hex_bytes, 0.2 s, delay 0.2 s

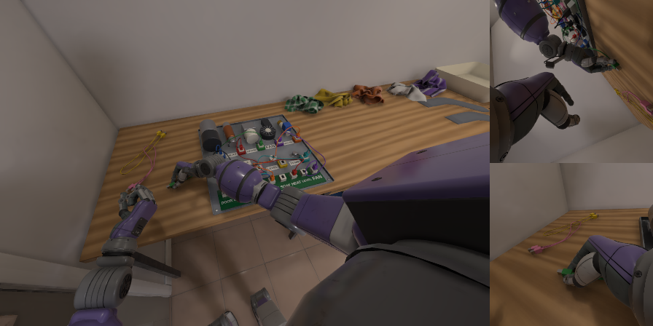R -284 555 361, -59 73 -35, -51 0 86, 3, tips 16 33 125, 16 59 126, 6 43 74, -10 40 66. L -322 409 237, -65 -4 76, -76 5 -65, 12, tips 15 -27 124, 15 -66 125, 6 -43 74, -10 -40 66. Base. Head -28 50. Camera 1409, 0 76 64, 100 0 0

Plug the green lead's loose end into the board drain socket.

800800800800800800FFF8007DA8077FF82E8058008027F48008017F3800800800800800800DF2800800800800800800800800800800800800800800800800800
